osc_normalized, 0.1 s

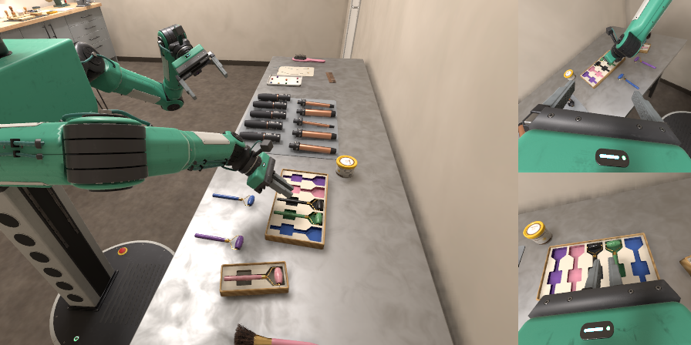R 739 -23 90, 78 -9 -62, -12 -99 0, 15. L 487 228 302, 63 -59 -51, -78 -48 -40, 110. Camera 709 -615 630, -7 78 -63, 100 7 -2

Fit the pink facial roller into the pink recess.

[-0.054, -0.125, 0.011, -0.001, 0.017, 0.033, 0.74, 0.000, -0.003, 0.000, 0.000, 0.000, 0.000, -1.00]
